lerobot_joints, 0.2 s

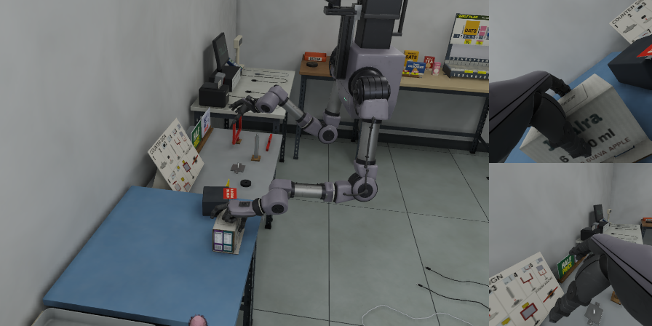R joints 2 -4 129 135 78 -100, 520 -282 1100, 70 -10 -71, 10 -97 23, 96, tips 15 -12 123, 26 105 124, 5 106 125, -16 106 122, -40 102 103. L joints -5 13 97 27 -28 -17, 530 315 901, 46 -7 -88, -87 14 -47, 96, tips 15 10 123, 25 -97 126, 5 -106 125, -11 -40 66, -27 -38 59. Torso joints 577. Base. Camera 505 1656 1865, -2 -88 -47, -100 1 3
{"right_j1.pos": 1.8, "right_j2.pos": -3.5, "right_j3.pos": 129.0, "right_j4.pos": 135.3, "right_j5.pos": 77.8, "right_j6.pos": -99.8, "right_grip.pos": 100, "right_thumb_x.pos": 15.0, "right_thumb_y.pos": -12.1, "right_thumb_z.pos": 123.1, "right_index_x.pos": 25.9, "right_index_y.pos": 105.4, "right_index_z.pos": 124.4, "right_middle_x.pos": 5.0, "right_middle_y.pos": 106.3, "right_middle_z.pos": 125.3, "right_ring_x.pos": -16.1, "right_ring_y.pos": 106.2, "right_ring_z.pos": 121.7, "right_little_x.pos": -39.7, "right_little_y.pos": 102.0, "right_little_z.pos": 103.2, "left_j1.pos": -5.3, "left_j2.pos": 12.8, "left_j3.pos": 96.9, "left_j4.pos": 27.3, "left_j5.pos": -27.5, "left_j6.pos": -16.6, "left_grip.pos": 100, "left_thumb_x.pos": 15.5, "left_thumb_y.pos": 10.0, "left_thumb_z.pos": 122.6, "left_index_x.pos": 25.1, "left_index_y.pos": -97.2, "left_index_z.pos": 126.1, "left_middle_x.pos": 5.0, "left_middle_y.pos": -106.0, "left_middle_z.pos": 125.0, "left_ring_x.pos": -11.4, "left_ring_y.pos": -40.5, "left_ring_z.pos": 65.6, "left_little_x.pos": -27.0, "left_little_y.pos": -37.6, "left_little_z.pos": 59.4, "t1.pos": 576.7, "forward.pos": 0.0, "left.pos": 0.0, "turn_left.pos": 0.0}

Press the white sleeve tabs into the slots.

{"right_j1.pos": 1.7, "right_j2.pos": -3.5, "right_j3.pos": 129.1, "right_j4.pos": 135.3, "right_j5.pos": 77.9, "right_j6.pos": -99.9, "right_grip.pos": 100, "right_thumb_x.pos": 15.0, "right_thumb_y.pos": -12.0, "right_thumb_z.pos": 123.1, "right_index_x.pos": 25.9, "right_index_y.pos": 105.4, "right_index_z.pos": 124.4, "right_middle_x.pos": 5.0, "right_middle_y.pos": 106.3, "right_middle_z.pos": 125.3, "right_ring_x.pos": -16.1, "right_ring_y.pos": 106.2, "right_ring_z.pos": 121.8, "right_little_x.pos": -39.7, "right_little_y.pos": 102.0, "right_little_z.pos": 103.2, "left_j1.pos": -5.3, "left_j2.pos": 12.9, "left_j3.pos": 96.9, "left_j4.pos": 27.5, "left_j5.pos": -28.0, "left_j6.pos": -16.4, "left_grip.pos": 85, "left_thumb_x.pos": 15.5, "left_thumb_y.pos": 8.2, "left_thumb_z.pos": 122.9, "left_index_x.pos": 24.2, "left_index_y.pos": -91.9, "left_index_z.pos": 127.0, "left_middle_x.pos": 5.0, "left_middle_y.pos": -106.2, "left_middle_z.pos": 124.9, "left_ring_x.pos": -11.2, "left_ring_y.pos": -40.4, "left_ring_z.pos": 67.4, "left_little_x.pos": -27.1, "left_little_y.pos": -37.5, "left_little_z.pos": 59.5, "t1.pos": 576.4, "forward.pos": -0.1, "left.pos": 0.0, "turn_left.pos": 0.0}
